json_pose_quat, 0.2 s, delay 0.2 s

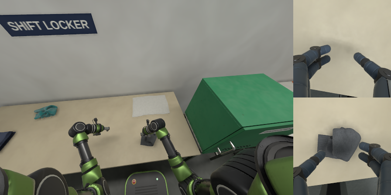R 427 -57 919, 17 -11 -98, 6 -99 12, 65, tips 0 -42 146, 12 40 147, -12 40 147. L 467 318 952, 26 1 -97, 21 -98 5, 45, tips 0 32 146, 12 -30 147, -12 -31 147. Base. Head -5 48. Camera 111 -6 1732, 67 -6 -74, -9 -100 0
{"right": {"position": [0.427, -0.057, 0.919], "rotation": [0.057, 0.994, 0.034, 0.083], "gripper": 0.065, "thumb": [0.000, -0.042, 0.146], "index": [0.012, 0.040, 0.147], "middle": [-0.012, 0.040, 0.147]}, "left": {"position": [0.467, 0.318, 0.952], "rotation": [0.009, 0.985, 0.109, 0.130], "gripper": 0.045, "thumb": [0.000, 0.032, 0.146], "index": [0.012, -0.030, 0.147], "middle": [-0.012, -0.031, 0.147]}, "base": [0.000, 0.000, 0.000], "head": [-0.087, 0.838]}

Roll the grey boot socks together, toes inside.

{"right": {"position": [0.428, -0.076, 0.933], "rotation": [-0.028, 0.992, 0.036, 0.121], "gripper": 0.070, "thumb": [0.000, -0.044, 0.146], "index": [0.012, 0.043, 0.147], "middle": [-0.012, 0.043, 0.147]}, "left": {"thumb": [0.000, 0.031, 0.146], "middle": [-0.012, -0.030, 0.147]}, "head": [-0.085, 0.838]}
